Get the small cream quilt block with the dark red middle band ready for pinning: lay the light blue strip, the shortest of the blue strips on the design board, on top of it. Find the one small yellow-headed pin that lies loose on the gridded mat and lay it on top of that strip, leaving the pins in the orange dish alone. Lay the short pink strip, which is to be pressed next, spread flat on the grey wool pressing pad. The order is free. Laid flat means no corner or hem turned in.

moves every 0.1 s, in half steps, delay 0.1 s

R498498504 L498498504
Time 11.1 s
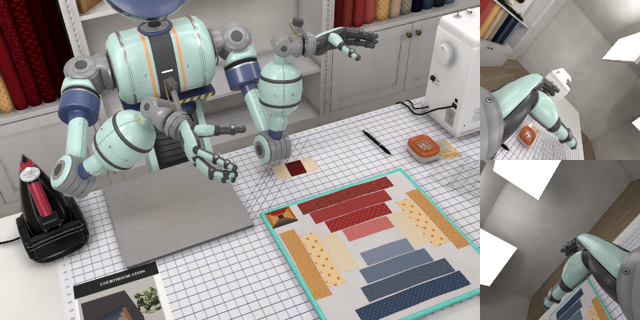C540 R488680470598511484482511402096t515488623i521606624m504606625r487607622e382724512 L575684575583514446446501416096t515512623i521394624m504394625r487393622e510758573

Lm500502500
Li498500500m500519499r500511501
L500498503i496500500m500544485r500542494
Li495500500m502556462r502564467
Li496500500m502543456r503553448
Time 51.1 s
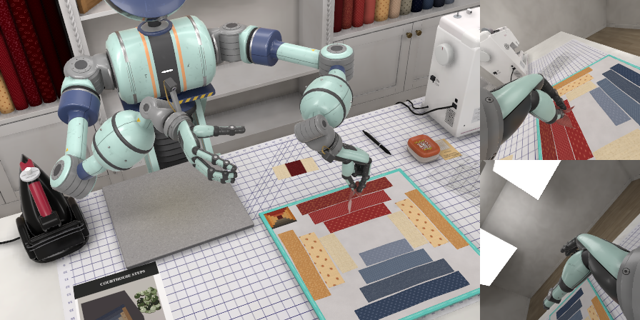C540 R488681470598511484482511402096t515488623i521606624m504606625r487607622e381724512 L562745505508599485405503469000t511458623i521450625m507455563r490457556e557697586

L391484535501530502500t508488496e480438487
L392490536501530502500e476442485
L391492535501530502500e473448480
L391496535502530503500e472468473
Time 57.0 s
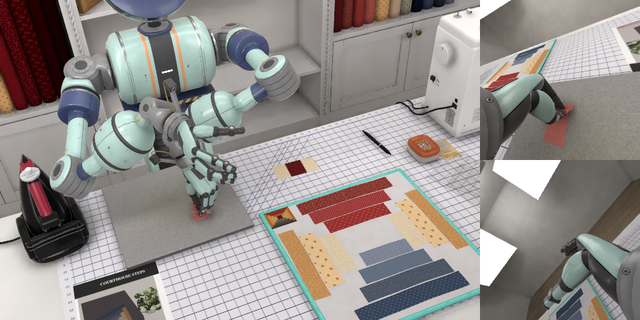C540 R488681470598511484482511402096t515488623i521606624m504606625r487607622e381724512 L458772518490599488424500564000t509459622i518450625m507455563r490457556e513687554

hold
L498500501
L496500501504502505500t508490497i501510495m500500501
L494500499508504511500t507498500i499501499m500501505r500501504
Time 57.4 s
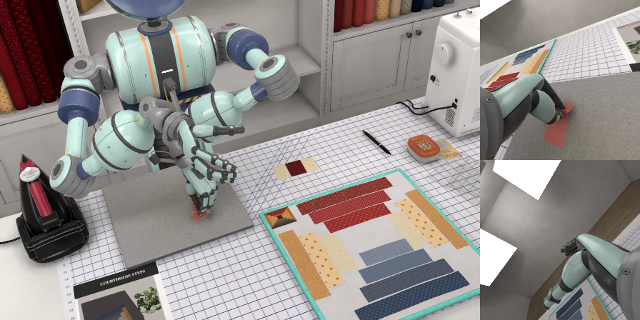C540 R488681470598511484482511402096t515488623i521606624m504606625r487607622e381724512 L458772518490599488424500565000t509459622i518450625m507455563r490457556e513687554

L496498501511502514500t506506501i498492500m500500506r500500507
L496498505510502513500t506504502i498494501m500502508r500502509
L495498506506502508500t506508502i498490501
L493498508t502504501m500501504
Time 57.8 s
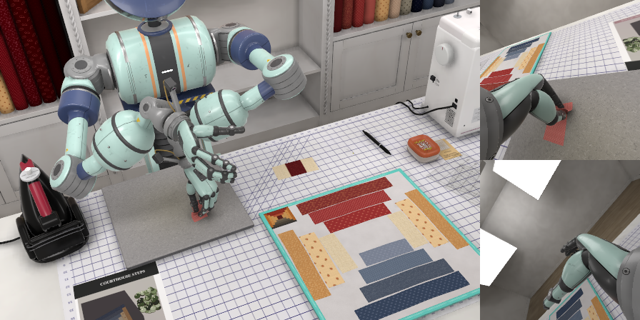C540 R488681470598511484482511402096t515488623i521606624m504606625r487607622e381724512 L457772518482598495425490566000t514462623i516446624m507456569r490458563e518688556

L493498508t501506500i499489500m500500502
L493500508t500501500i499493501m500499502
L493500508t500503500i499491501
L493498508t500503500i499492501
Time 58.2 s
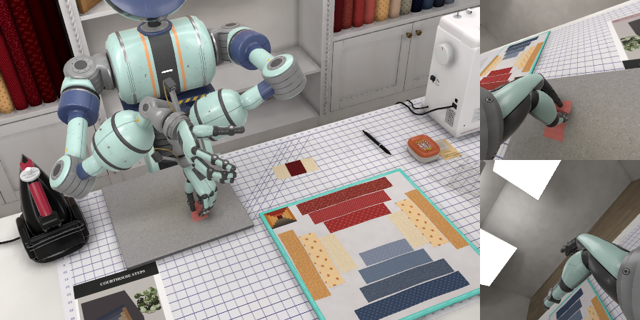C540 R488681470598511484482511402096t515488623i521606624m504606625r487607622e381724512 L456772519481598496426488566006t515468624i516438625m507457574r490460566e518688556

L493500508t500506500i499489500
L493500508t500509500i499486500
L495500506i499486500
Li499488500
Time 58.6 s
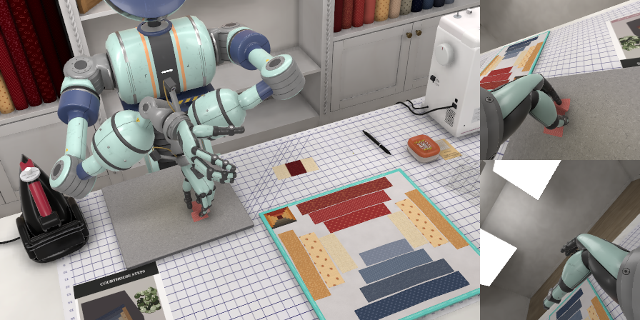C540 R488681470598511484482511402096t515488623i521606624m504606625r487607622e381724512 L455771520480598496426488566018t515475625i515429625m507456574r490460566e517688556

hold
Li499494500
Li500496501
L502502499t500502500
L502502493i500497501
